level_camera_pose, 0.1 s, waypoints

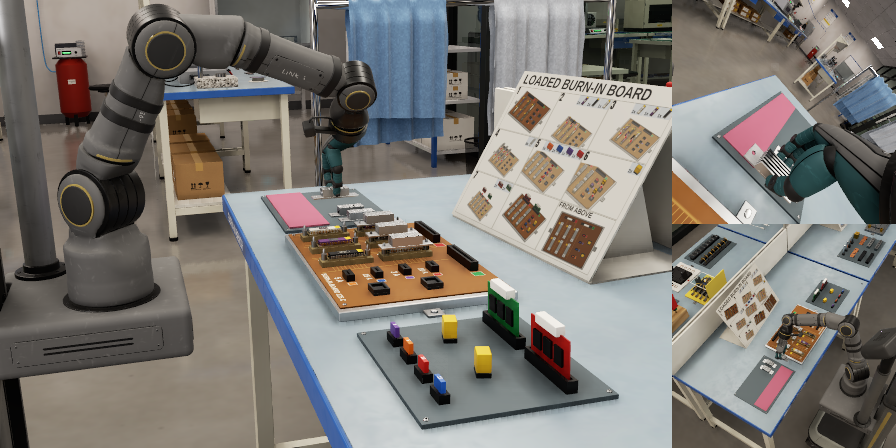R -10 306 1366, 0 100 0, -24 0 97, 18, tips 13 25 104, 18 55 105, 3 55 105. Base. Camera 1185, -1 26 96, 100 3 0
R497576592500600500476500597018t500500500i500500500m500500500 B500500500

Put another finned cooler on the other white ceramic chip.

R493579567501600500476500597004t502519493i499489496m500492497 B501500500
